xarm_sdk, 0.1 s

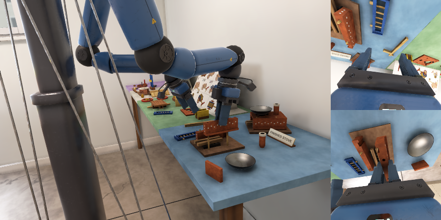R 400 15 111, -21 -4 -98, 18 -98 0, 17. L 328 210 118, 42 14 -89, -31 95 0, 78. Base. Camera 154 -698 376, 7 96 -27, 99 -10 -9
right.set_servo_cartesian([399.8, 15.4, 110.9, 179.9, 12.2, 10.4])
right.set_gripper_position(158)
left.set_servo_cartesian([328.2, 210.2, 117.7, -179.8, 26.5, -161.8])
left.set_gripper_position(709)
base.move(0.0, 0.0, 0.0)

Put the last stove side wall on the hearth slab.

right.set_servo_cartesian([400.3, 15.1, 108.2, 179.7, 11.7, 10.3])
right.set_gripper_position(91)
left.set_servo_cartesian([328.4, 210.1, 117.7, -179.8, 26.5, -161.8])
base.move(-0.1, 0.0, 0.0)
